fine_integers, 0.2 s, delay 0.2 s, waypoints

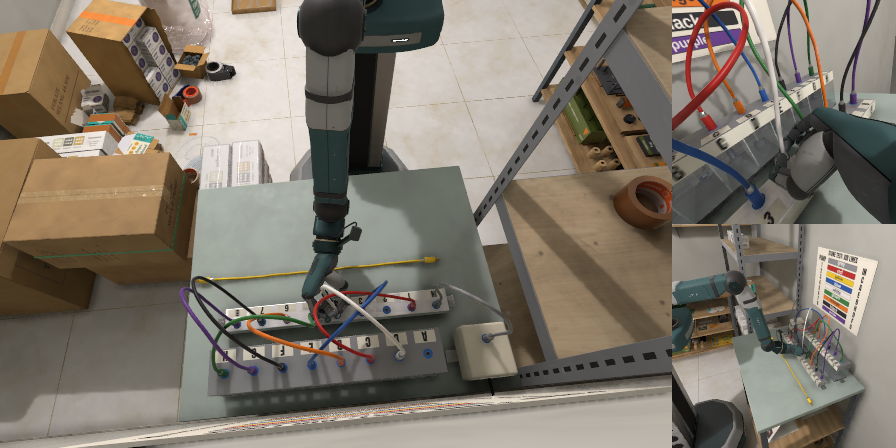R 722 -31 46, 70 49 -51, 58 -81 1, 0, tips 19 36 105, 20 52 106, 6 45 63. Base. Camera 884 -11 827, -44 -3 -90, -1 100 -3
72151,-3087,4600,-23829,-7750,-13575,0,1936,3576,10508,2015,5223,10642,637,4467,6295,0,0,0

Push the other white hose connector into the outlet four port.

71941,-3026,4307,-23816,-7706,-13421,0,1824,3371,10624,1892,5923,10751,637,4567,7009,-6,-2,-7
